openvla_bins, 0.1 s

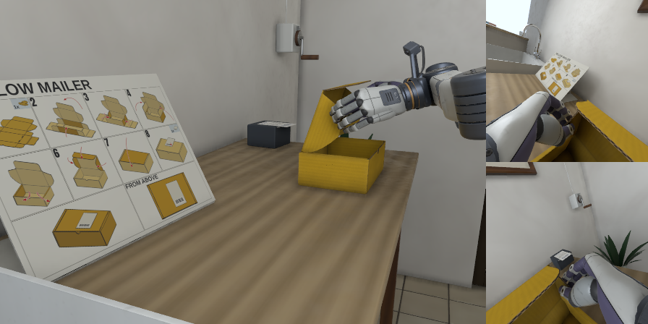R 306 -158 1163, -86 46 20, 1 -38 93, 0, tips 17 41 124, 22 57 126, 4 53 124, -12 49 121, -27 51 109. L 216 -106 964, -64 34 69, 73 -1 68, 0, tips 17 -41 123, 21 -57 125, 4 -53 125, -12 -49 121, -27 -53 109. Base. Camera 1079, 0 -97 -24

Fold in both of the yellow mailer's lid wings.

135 139 128 132 128 140 1 128 128 128 128 128 128 128 128 128 128 128 128 128 128 128 134 139 128 134 123 137 0 128 128 128 128 128 128 128 128 128 128 128 128 128 128 128 128 128 128
